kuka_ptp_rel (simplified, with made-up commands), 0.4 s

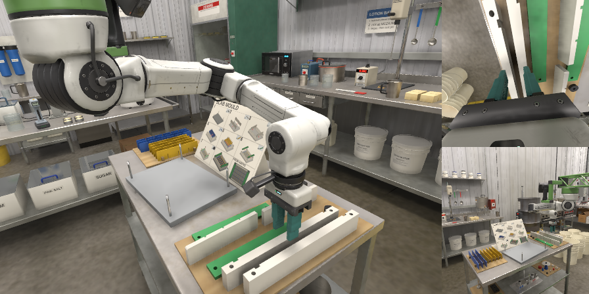R joints -25 84 108 112 -78 -76 -89, 650 -195 111, -1 0 -100, 2 100 0, 35. Torso joints 525. Base. Camera 301 -525 526, 46 79 -39, 84 -53 -7

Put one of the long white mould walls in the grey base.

PTP_REL {A1 -1.97, A2 0.39, A3 1.25, A4 -2.76, A5 -0.61, A6 1.88, A7 4.60}
